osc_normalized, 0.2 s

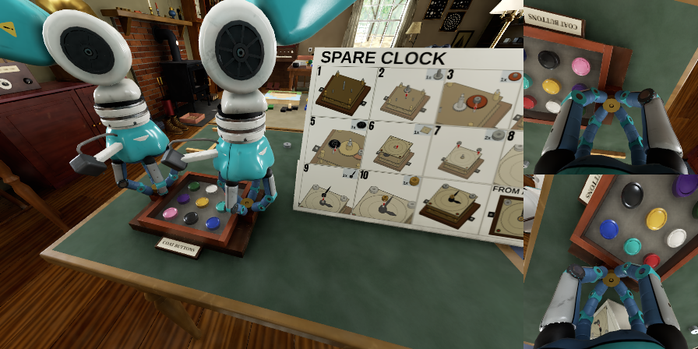R 374 -27 48, -1 0 -100, 83 -56 -1, 17, tips 0 -15 121, 16 0 121, 0 16 121, -15 0 121. L 450 136 47, 0 0 -100, -53 85 0, 19, tips 0 17 121, 16 0 121, 0 -15 120, -16 0 121. Base. Head -10 37. Camera 163 -15 268, 79 -14 -60, -17 -98 0

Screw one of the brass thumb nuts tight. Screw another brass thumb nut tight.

[-0.001, 0.001, 0.004, 0.000, 0.000, 0.000, 0.96, 0.000, -0.024, 0.012, 0.047, 0.000, 0.035, 0.000, 0.048, 0.031, -0.038, 0.000, 0.030, 0.000, 0.000, 0.000, 0.000, 0.000, 0.000, 0.94, 0.000, 0.014, 0.007, 0.027, 0.000, 0.014, 0.000, -0.020, 0.013, -0.026, 0.000, 0.013, 0.000, 0.000, 0.000, 0.000, 0.000]
